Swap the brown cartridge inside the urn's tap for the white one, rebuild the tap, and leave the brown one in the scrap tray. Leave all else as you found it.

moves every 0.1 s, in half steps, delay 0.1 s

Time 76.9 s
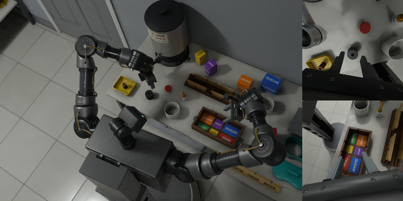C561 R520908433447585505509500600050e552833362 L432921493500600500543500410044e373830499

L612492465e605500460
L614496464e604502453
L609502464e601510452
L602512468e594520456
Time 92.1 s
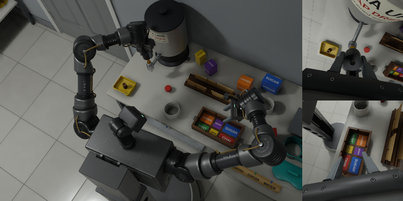C561 R520908433447585505509500600050e552833362 L429888517500600500592500460043e373816485

hold
L498510501
L498526501
L498544501
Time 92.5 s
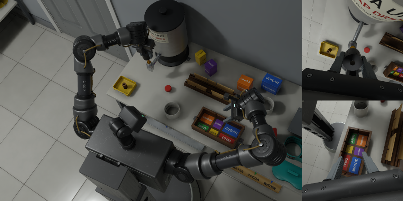C561 R520908433447585505509500600050e552833362 L429889517500600500592500460043e373816486

L500554500
L500554500
L500552500e493522523
L499542498
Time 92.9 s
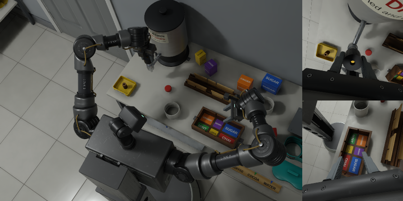C561 R520908433447585505509500600050e552833362 L429900517500600500592500460043e371821491

L500530500
L500522500
L500520500
L500516500
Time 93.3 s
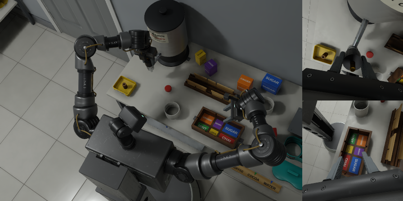C561 R520908433447585505509500600050e553833362 L429906517500600500592500460043e371824494

hold
hold
hold
L500508500500546500500e498506505
L500508500500592500500e498502501
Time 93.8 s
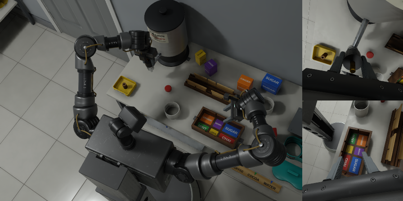C561 R520908433447585505509500600050e553833362 L429906517500600500592500460043e370825495

L498508501500618500500e501494493
L498508501500622500500e503488488
L498508501500622500500e502494495
L498508501500622500500e499498498
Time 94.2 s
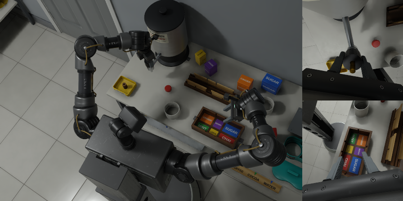C561 R520908433447585505509500600050e552833362 L429907517500600500545500410043e371824493

L498508501500622500500e499498498
L498508501500622500500e498502501
L498508501500624500500e499502503
L498508501500624500500e498504505
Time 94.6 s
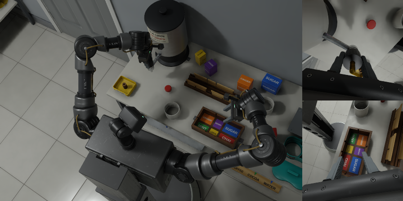C561 R520908433447585505509500600050e552833362 L429907517500600500465500407043e371823493

L498508501500622500500e499502503
L499508503500622500500e499504503
L499508503500624500500e501502502
L499508503500616500510e498506505
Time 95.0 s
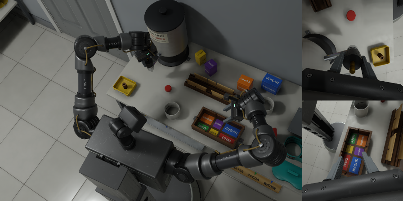C561 R520908433447585505509500600050e552833362 L429907517500600500407500463043e371823493

L499508503500578500500e498506505
hold
hold
L500500500500494500500
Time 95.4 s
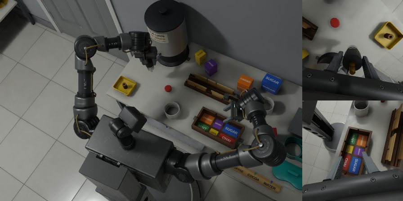C561 R520908433447585505509500600050e552833362 L429908517500600500401500517053e371823493

L499498498500454500500
L499498498500412500500
L500498500500386500500
L500498500500380500500e498516514
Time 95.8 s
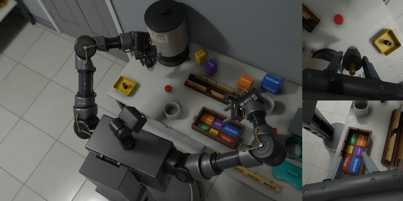C561 R520908433447585505509500600050e552833362 L429908517500600500401500488053e370825495

L500500500500378500500e498510510
L500498500500378500500e499502503
L500498500500378500500
L500498500500380500500e501498497
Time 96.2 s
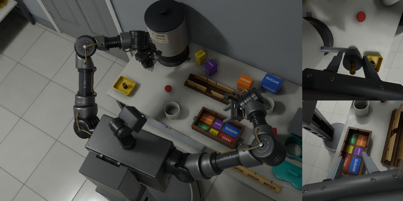C561 R520908433447585505509500600050e552833362 L429907517500600500433500426053e370827497

L500500500500378500500e499498498
L499500498500378500500e501492493
L499500498500378500500
L500498500500380500500e500504504
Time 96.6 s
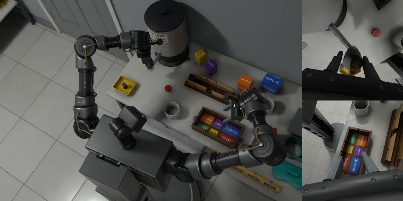C561 R520908433447585505509500600050e552833362 L429907517500600500510500400053e370827497

L499498503500378500500e500500500
L500500500500386500500
L499500498500426500500
L500500500500468500500
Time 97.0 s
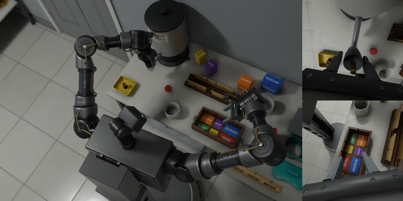C561 R520908433447585505509500600050e552833362 L429907517500600500585500447053e370828497

hold
L500500500500500500480
hold
hold
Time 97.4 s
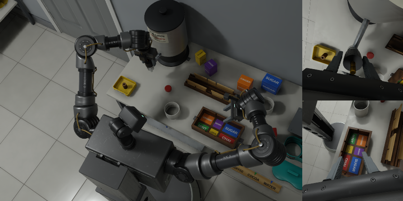C561 R520908433447585505509500600050e552833362 L429907517500600500592500460049e370829498

hold
L499500498500508500500
L499500498500546500500e500488491
L499500498500590500500
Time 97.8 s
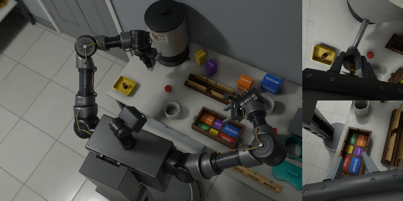C561 R520908433447585505509500600050e552833362 L429907517500600500591500459043e370829498

L499500498500614500500
L497500499500622500500e503480483
L498500501500622500500
L498500501500622500500
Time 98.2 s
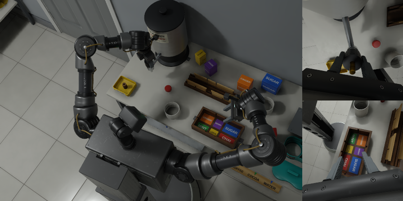C561 R520908433447585505509500600050e552833362 L429907517500600500553500415043e370825495

L498500501500622500500e501492493
L498500501500622500500
L498500501500620500500e500500500
L498500501500620500500
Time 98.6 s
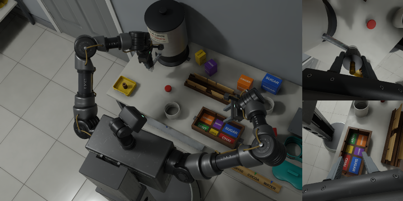C561 R520908433447585505509500600050e552833362 L429907517500600500473500404043e371823493

L498500501500620500500e499504503
L498500501500622500500
L498500501500622500500e502504504
L499500503501614502510
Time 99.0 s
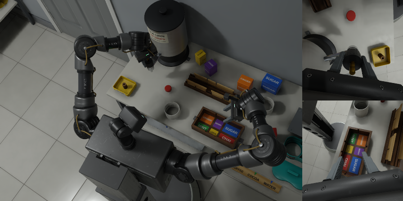C561 R520908433447585505509500600050e552833362 L429907517500600500407500464043e370823493

L499500503500576500500
hold
hold
L499498498501500502500
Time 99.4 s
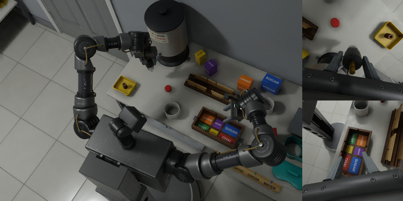C561 R520908433447585505509500600050e552833362 L429907517500600500402501517053e371823493

hold
L500500500500500500500
L500500500
hold
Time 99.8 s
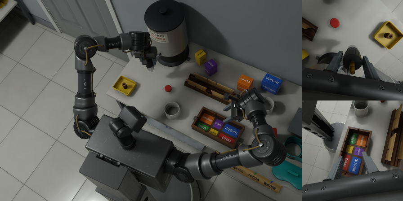C561 R520908433447585505509500600050e552833362 L429907517500600500402500518053e371822492

hold
L500500500500454500500
L500500500500408500500
L500502500500382500500
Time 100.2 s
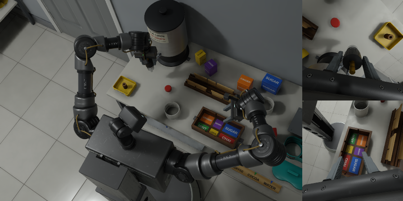C561 R520908433447585505509500600050e552833362 L429907517500600500400500509053e371823493

L500500500500380500500
L500500500500378500500e500516513
L500500500500378500500e500504504
L500500500500380500500e501500502
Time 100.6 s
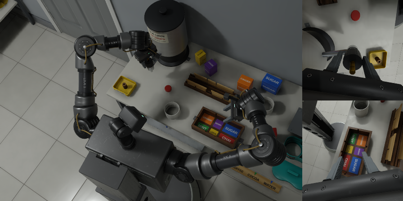C561 R520908433447585505509500600050e552833362 L429907517500600500426500433053e370827497

L500500500500378500500e501502502
L498500501500378500500e500500500
L498500501500378500500
L499500498500378500500e499498498
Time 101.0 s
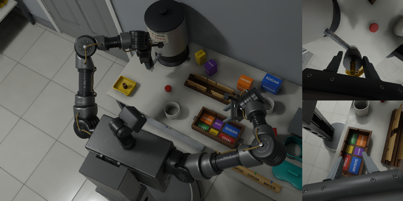C561 R520908433447585505509500600050e552833362 L429907517500600500499500400053e370827497

L499500498500378500500
L500498500500380500500e500506504
L500500500499386498500e498502501
L500500500500424500500
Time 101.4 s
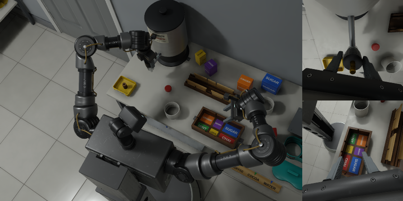C561 R520908433447585505509500600050e552833362 L429907517500600500566501425053e370828498

L499500498500468500500
hold
L500500500500500500480
hold
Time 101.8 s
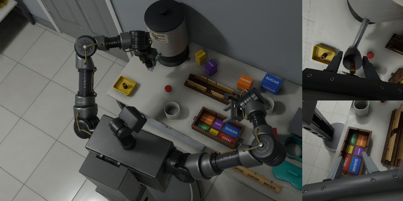C561 R520908433447585505509500600050e552833362 L429907517500600500592500460053e370828497

hold
hold
L500500500500508500500
L500500500500546500500e499490494
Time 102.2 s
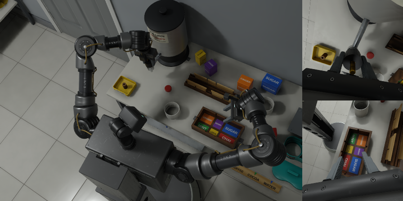C561 R520908433447585505509500600050e552833362 L429907517500600500592500460042e370828497

L500500500500588500500
L500500500500616500500e503478483
L500500500500620500500
L498500501500622500500
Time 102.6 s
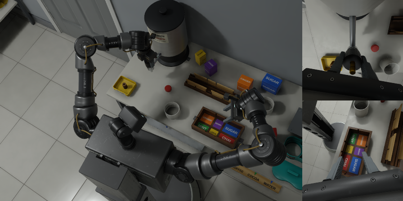C561 R520908433447585505509500600050e553833362 L429907517500600500562500421042e370825495

L498500501500622500500e501494493
L498500501500622500500
L498500501500622500500e502500499
L498500501500620500500
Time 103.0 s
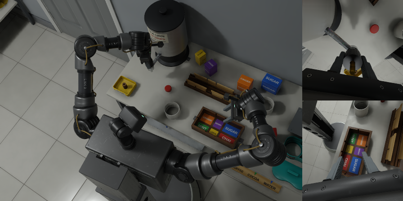C561 R520908433447585505509500600050e552833362 L429907517500600500483500401042e371823493

L498500501500620500500e501502502
L498500501500622500500
L498500501500622500500e501502502
L498500501500622500500
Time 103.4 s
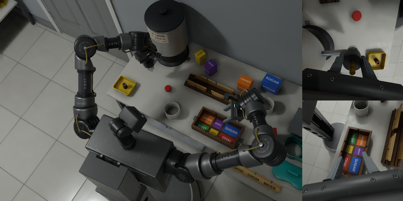C561 R520908433447585505509500600050e552833362 L429908517500600500416500445042e371823493

L498500501500614500511e500504504
L498500501500574500500
L498500501500532500500
L500500500
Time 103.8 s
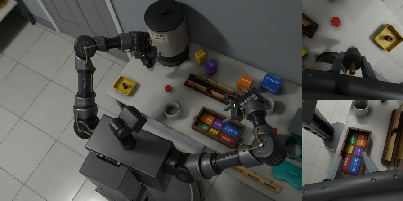C561 R520908433447585505509500600050e552833362 L429908517500600500401500511042e370823493

L502500499500494500500
L502500499500454500500
L500500500500410500500
L498500501500384500500
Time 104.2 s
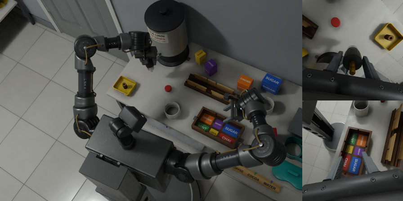C561 R520908433447585505509500600050e552833362 L429908517500600500400500507053e370824494

L498500501500380500500
L500500500500380500500e502510508
L500500500500380500500e503502501
L501500497500378500500e503500501
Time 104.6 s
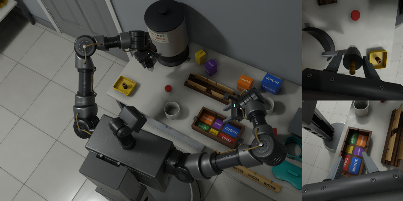C561 R520908433447585505509500600050e552833362 L429908517500600500425500433053e370828497

L499500498500378500500e502500499
L500500500500378500500e502500499
L500500500500378500500e503498496
L500498500500378500500
